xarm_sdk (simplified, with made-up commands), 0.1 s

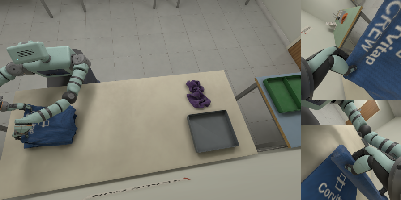R 451 -139 173, 9 16 -98, -5 99 16, 2, tips 16 35 102, 19 50 105, 5 49 105. L 639 -132 173, 22 0 -98, -3 100 -1, 5, tips 13 -33 103, 17 -49 105, 4 -50 105. Base. Camera 921 572 1202, -38 12 -92, 16 98 6
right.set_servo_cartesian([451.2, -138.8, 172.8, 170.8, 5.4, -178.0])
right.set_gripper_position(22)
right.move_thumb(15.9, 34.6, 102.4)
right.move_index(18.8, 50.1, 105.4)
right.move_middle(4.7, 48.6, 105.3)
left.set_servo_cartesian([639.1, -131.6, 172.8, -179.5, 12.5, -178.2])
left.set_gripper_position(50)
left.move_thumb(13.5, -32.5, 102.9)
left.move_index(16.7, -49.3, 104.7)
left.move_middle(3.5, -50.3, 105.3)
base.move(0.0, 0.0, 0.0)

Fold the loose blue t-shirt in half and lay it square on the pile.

right.set_servo_cartesian([451.0, -151.1, 156.4, 169.9, 5.0, -178.1])
right.set_gripper_position(0)
right.move_thumb(17.3, 62.1, 86.6)
right.move_index(15.8, 26.3, 93.3)
right.move_middle(4.3, 36.7, 99.1)
left.set_servo_cartesian([639.6, -143.9, 156.3, -179.4, 13.2, -178.1])
left.set_gripper_position(0)
left.move_thumb(17.7, -61.7, 86.6)
left.move_index(16.6, -27.9, 94.2)
left.move_middle(4.1, -38.9, 99.8)
